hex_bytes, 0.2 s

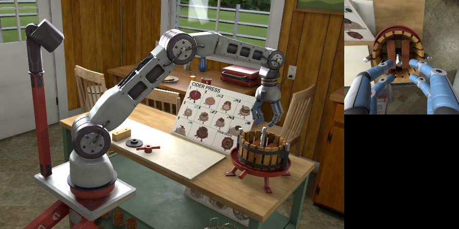R 400 506 1287, 6 100 -3, 78 -7 -63, 33, tips 18 -25 147, 18 24 146, -18 25 146, -18 -24 147. Base. Camera 759, 2 36 93, 100 -4 0

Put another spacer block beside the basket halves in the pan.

77D5648008227F6803BD3800800800800800800800800800800800800800800800
